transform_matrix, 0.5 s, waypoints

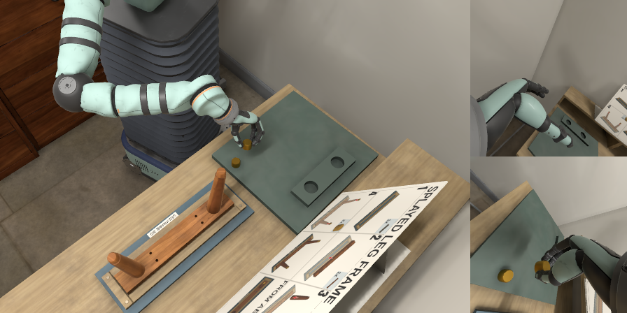R 504 -309 113, 25 -22 -94, 57 82 -4, 18, tips 13 22 105, 18 52 106, 3 52 105. L 458 23 353, 48 -79 -39, -80 -57 18, 81, tips 13 10 103, 18 -89 104, 3 -89 105. Camera 769 -854 1012, -25 46 -85, 86 51 2
right matrix: -0.779 0.574 0.251 0.504 0.530 0.818 -0.224 -0.309 -0.334 -0.041 -0.942 0.113; gripper: 0.018; thumb: 0.013 0.022 0.105; index: 0.018 0.052 0.106; middle: 0.003 0.052 0.105
left matrix: 0.366 -0.800 0.477 0.458 -0.225 -0.573 -0.788 0.023 0.903 0.181 -0.390 0.353; gripper: 0.081; thumb: 0.013 0.010 0.103; index: 0.018 -0.089 0.104; middle: 0.003 -0.089 0.105

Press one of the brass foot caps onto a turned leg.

right matrix: -0.758 0.623 0.195 0.510 0.554 0.772 -0.312 -0.398 -0.344 -0.128 -0.930 0.193; gripper: 0.003; thumb: 0.015 0.037 0.101; index: 0.017 0.042 0.103; middle: 0.004 0.047 0.103
left matrix: 0.366 -0.799 0.477 0.458 -0.225 -0.573 -0.788 0.024 0.903 0.181 -0.390 0.353
